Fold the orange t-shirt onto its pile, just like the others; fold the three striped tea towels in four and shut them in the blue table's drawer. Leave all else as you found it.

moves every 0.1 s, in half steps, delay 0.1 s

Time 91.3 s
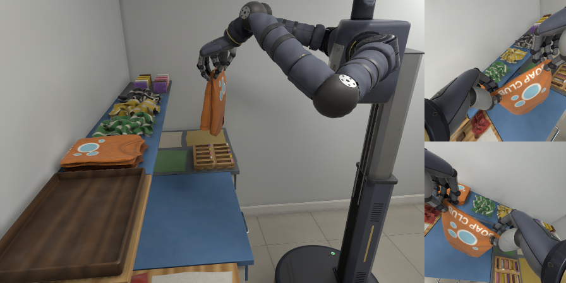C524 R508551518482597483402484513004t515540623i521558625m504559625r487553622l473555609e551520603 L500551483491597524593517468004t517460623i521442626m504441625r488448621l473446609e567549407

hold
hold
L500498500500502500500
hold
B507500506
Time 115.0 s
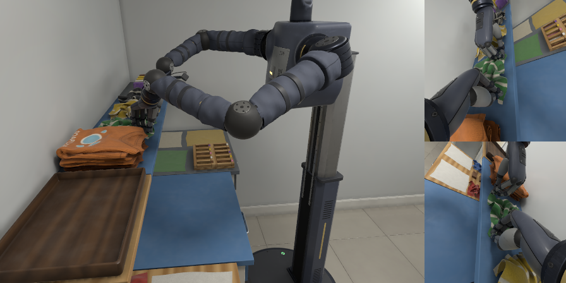C524 R439602528488599499466495406000t515547622i519557625m503555625r487551622l473553609e489537619 L442598490487599499551506414000t515452622i525453625m504450625r487449622l471447610e518566419

L505484493502490500500t501521503i499486501r501493499l501489499
Li498492500m500492500r501497499l501494499
Rm501492496r500499500l500499500 L500500500
hold
hold
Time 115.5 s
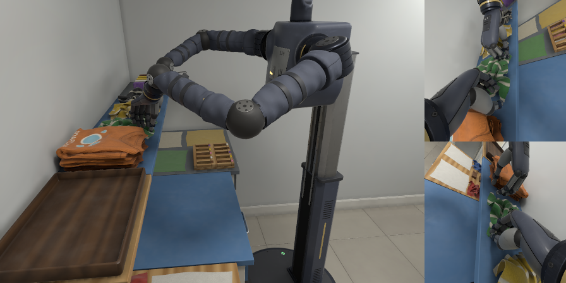C524 R439602528488599499466495406000t516547622i523557626m504554625r487551622l473553609e489536619 L443595488487599499557507418027t515474625i521432626m504432626r488432622l472429609e519565417

hold
hold
hold
hold
L498500500
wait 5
L498502500501508504500
L496504503500516510500
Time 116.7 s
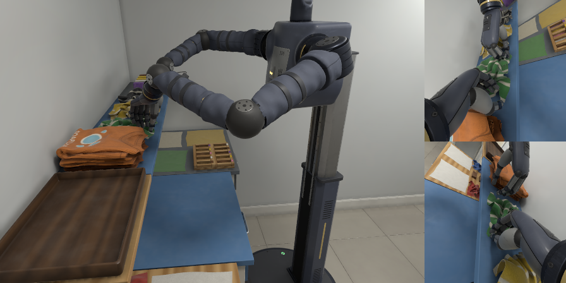C524 R439602528488599499466495406000t516547622i523557626m504554625r487551622l473552609e489536619 L442595488487599499557507418028t515474625i521432626m504432626r488432622l472429609e519565417

L497506505500522514500
L497508505500528516500
L497512505501530518500
L495516505501528518500
L496518503502520512500
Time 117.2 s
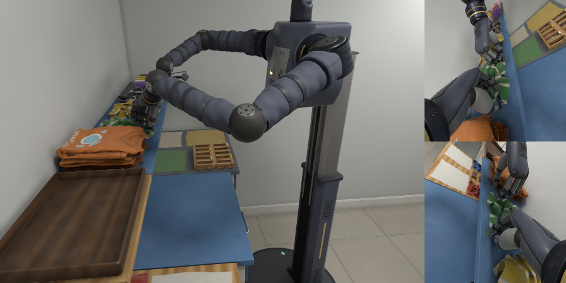C524 R439602528488599499466495406000t516547622i523557626m504554625r487551622l473552609e489536619 L441597490474597504536513408028t515474625i521432626m504432626r488432622l472429609e520568417

L496518503501510508500
L496516503501504504500
L498514502500502500500
hold
L500502500
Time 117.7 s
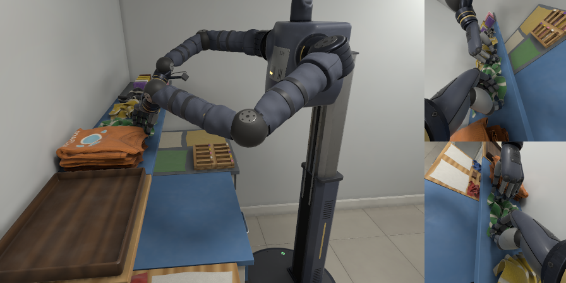C524 R439602528488599499466495406000t516547622i523557626m504554625r487551622l473552609e489536619 L440601491469595508525516405028t515474625i521432626m504432626r488432622l472429609e521571418

hold
L500500500
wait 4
L500506500
L498510500
L498510500
hold
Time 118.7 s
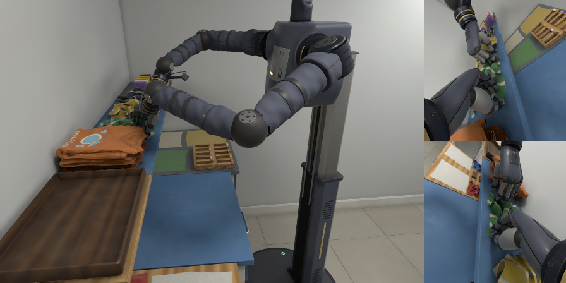C524 R440602528488599499466495406000t516547622i523557626m504554625r487551622l473552609e489536619 L440602491469595508525516405028t515474624i521432626m504432626r488432622l472429609e521572418

R498502500 L498508500
hold
hold
Lt501495500i500506500m500505500r500505500l500504500
Lt501494500m500506500r500506500l500505500
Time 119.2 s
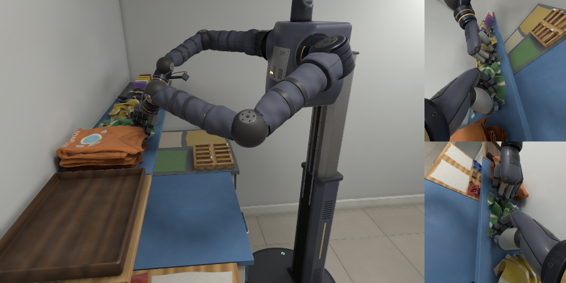C524 R440602528488599499466495406000t516547622i523557626m504554625r487551622l473552609e489536619 L440602491469595507525516404028t514475624i521432626m504432626r488432622l472429609e521572418

L498506498i500507500m500506500r500506500l500505500
Lt501495500i500507500m500506500r500506500l500505500
L500506500t501496500i500507500m500506500r500506500l500505500
Lt501495500i500507500m500506500r500506499l500506500
Lt501495500i500507499m500506499r500506499l500506500
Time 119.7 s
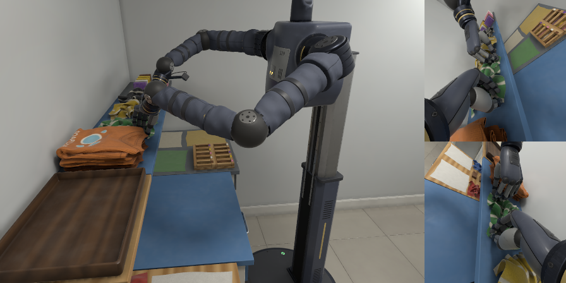C524 R440602528488599499466495406000t517547622i523557626m504554625r487551622l473552609e489536619 L440602490469595507525516404010t514468625i521443626m504442626r488442622l472438609e521572418

Lt501495500i500507499m500506500r500506500l500506500
L498506502t501495500i501506499m500506500l501506500
Lt501494500i500505499m500505500r500505500l501506500
Lt501494500m500505500r500505500l500506500
L498506500t501493500l500505500
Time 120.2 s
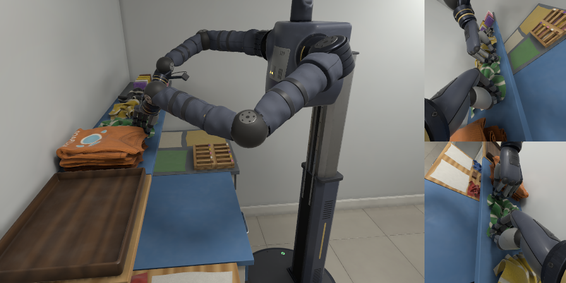C524 R440602528488599499466495406000t517547622i523557626m504554625r487551622l473552609e489536619 L440602491468595508525516405000t514461625i521452625m504451626r488450622l473447610e521572418

Lt501492499
Lt502493499i500501500m500502499
Lt503484494i499508497m501505497
Lt505473487i498514494m501508495
Lt506466482i498518492m502510494
L500506500
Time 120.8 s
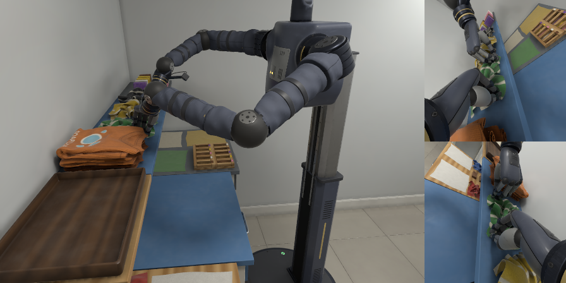C524 R440602528488599499466495406000t517547622i523557626m504554625r487551622l473552609e489536619 L440602491468595508525516405000t513457625i523453625m503452626r488453622l472451610e521572418

Lt505473485i495513493
Li497514493
hold
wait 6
L500496498
L502488498t505481490i498509495m502506496r500497500l499497500
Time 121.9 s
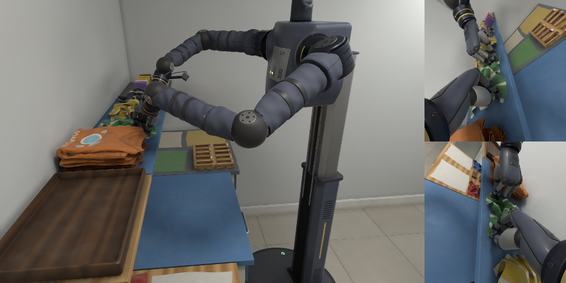C524 R440602528488599499466495406000t517547622i523557626m504554625r487551622l473552609e489536619 L440603491469595508525516405000t513451622i521455624m503452626r488453622l472451610e521572418

L502480498500498500500t504501498i500493501m501494499r499490500l498487501
L504478499502494500500t503520502i501481502m501488499r499481501l499481501
L504482499506482497500t505521503i501478502m500486500r500485500l501481500
L502488500507472493500t504524504i501479503m500490500r501493499l502490499
L502492500509468493500i500491500m500491500r501493499l501495499
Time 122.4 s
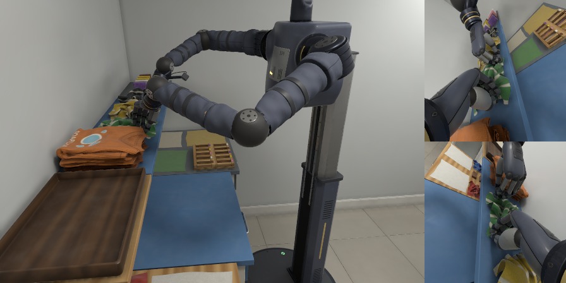C524 R440602528488599499466495406000t517547622i523557626m504554625r487551622l473552609e489536619 L441598490469595507532517407009t514464623i521440625m504440625r487437622l471433610e522571416

L502494498509466493500
L504494497507466493500r500496500
L504494499507466493500
L502494500509466493500
L502496500509468493500
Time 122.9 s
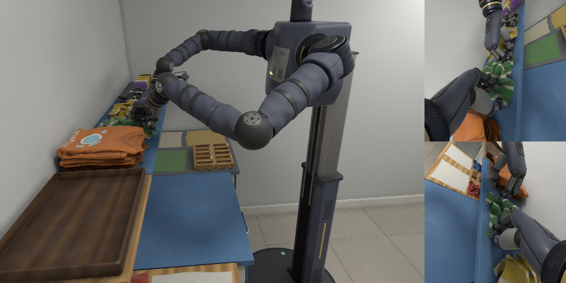C524 R440602528488599499466495406000t517547622i523557626m504554625r487551622l473552609e489536619 L442596490474596506561521423030t515475624i521431625m504431625r488430621l472428609e524572415

L502496500509468493500
L502496498509466493500
L504496497507466493500
L504498499507466493500
L502498500509466493500e496506511
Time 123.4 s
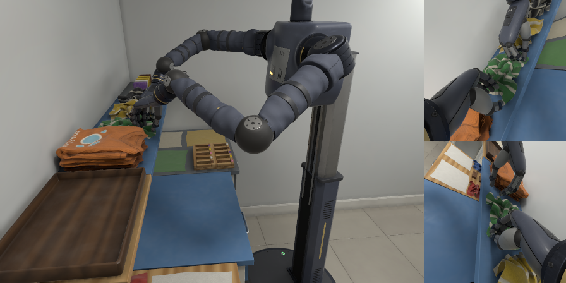C524 R440602528488599499466495406000t517547622i523557626m504554625r487551622l473552609e489536619 L443595489479598506583521448030t515476624i521431625m504431625r488430621l472428609e524575417

L502498500509468493500
L502500498507470493500
L502500498505474493500
L500500500505480495500
L500500500503484495500
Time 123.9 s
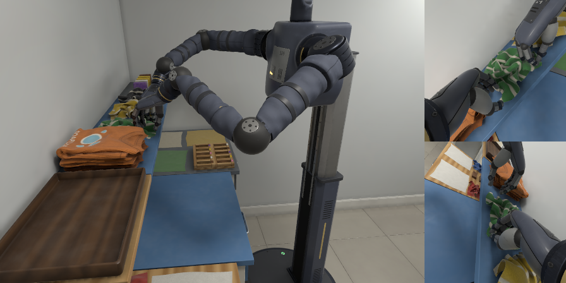C524 R440602528488599499466495406000t517547622i523557626m504554625r487551622l473552609e489536619 L443595489484598508596518477030t515476624i521431625m504431625r488430621l472428609e523577420

hold
L500498500500498500500
L500500500
hold
hold
hold
